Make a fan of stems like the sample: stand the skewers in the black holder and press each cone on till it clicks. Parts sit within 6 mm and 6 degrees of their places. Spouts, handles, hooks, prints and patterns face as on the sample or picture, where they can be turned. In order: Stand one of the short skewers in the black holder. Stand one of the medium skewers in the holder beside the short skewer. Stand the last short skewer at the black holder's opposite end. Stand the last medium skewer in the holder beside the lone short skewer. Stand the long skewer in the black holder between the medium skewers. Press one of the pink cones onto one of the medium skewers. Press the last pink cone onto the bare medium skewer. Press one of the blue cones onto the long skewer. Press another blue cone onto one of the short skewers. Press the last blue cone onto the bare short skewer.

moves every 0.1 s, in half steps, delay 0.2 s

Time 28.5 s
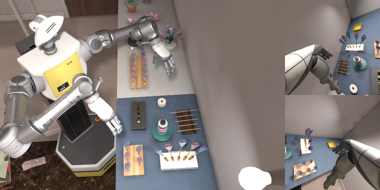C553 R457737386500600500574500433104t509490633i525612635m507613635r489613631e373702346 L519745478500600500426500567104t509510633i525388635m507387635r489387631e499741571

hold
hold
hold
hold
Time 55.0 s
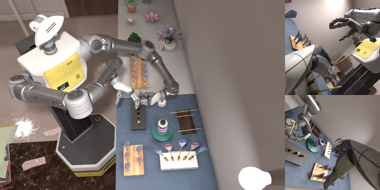C553 R469783443496589455598495480104t509490633i525612635m507613635r489613631e425708392 L483814480404509527529517594000t518457622i519441624m507453575r489456566e496779554

hold
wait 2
L499508499501500501500
L497518497503500503500
L496520496
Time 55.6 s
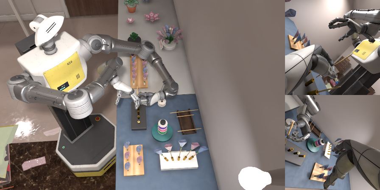C553 R469783443496589455598495480104t509490633i525612635m507613635r489613631e425708392 L482813480404507528529518594000t518457622i519441624m507453575r489456566e495780554

L497518497
L496522496
L497528494
L497530494
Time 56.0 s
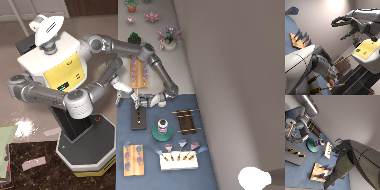C553 R470783443496589455598495480104t509490633i525612635m507613635r489613631e425708392 L482817480404505528528518594000t518457622i519441624m507453575r489456566e495783552

L497528494e500512475
L497516497
hold
hold
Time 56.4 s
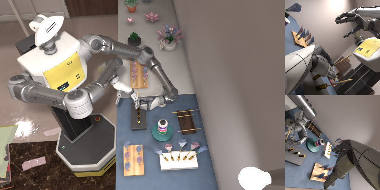C553 R470783443496589455598495480104t509490633i525612635m507613635r489613631e425708392 L482824479404504528528517594000t518457622i519441624m507453575r489456566e494786548

hold
Lt500499499i500501499
Lt500499500i500501500
Lt500501500i500499500
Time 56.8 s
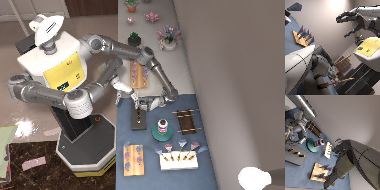C553 R469783443496589455598495480104t509490633i525612635m507613635r489613631e425708392 L482825478404505528528518594000t518457622i519441624m507453575r489456566e494786548

hold
Lt500501500i500499500
Lt500502500i500498500
Lt499505500i499495500
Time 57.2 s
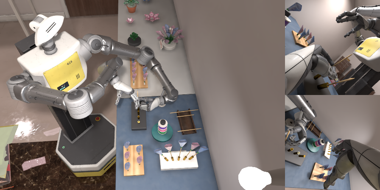C553 R469783443496589455598495480104t509490633i525612635m507613635r489613631e425708392 L482825478404505528528518594000t518458622i519439624m507453575r489456566e494786547

Lt499505500m500500502r500500502
Lr500500504
Lm500501503
L507496496501500499500m500500502r500500503
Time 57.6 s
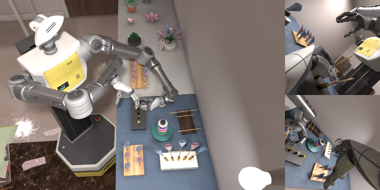C553 R469783443496589455598495480104t509490633i525612635m507613635r489613631e425708392 L482825478404505528528518594003t517463622i518435624m507453576r489456567e494786548

L526496492501500496500m500500502
L538494488502498490500m500499502
L545490487502496479500
L548488487503494469500m500499502
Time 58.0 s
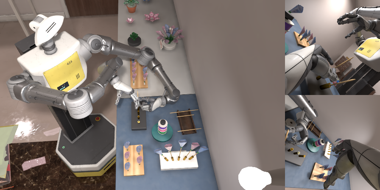C553 R469783443496589455598495480104t509490633i525612635m507613635r489613631e425708392 L485825478404506528529517594004t517463622i518434624m507454578r489456571e495786546

L545490487505492465500
L544492485503492463500
L544494485503492463500
L544496488503492463500
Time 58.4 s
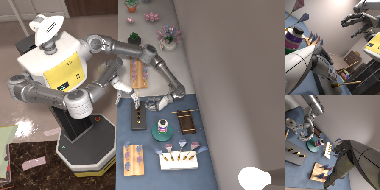C553 R470783443496589455598495480104t509490633i525612635m507613635r489613631e425708392 L497824474407528523526508596004t517464622i518434624m507453580r489456571e499780544

L543500486503492463500e516466502
L545502487503492463500
L545504487503492463500
L547508488503492463500
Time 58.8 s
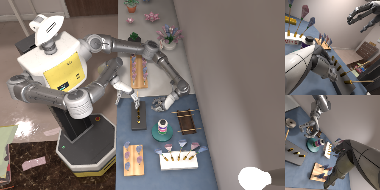C553 R470783443496589455598495480104t509490633i525612635m507613635r489613631e425708392 L508825470417552519522499598004t517464622i518434624m507453580r489456571e502772546

L548510487503492463500
L551510487503492463500
L553510488503492463500
L554512489502492462500
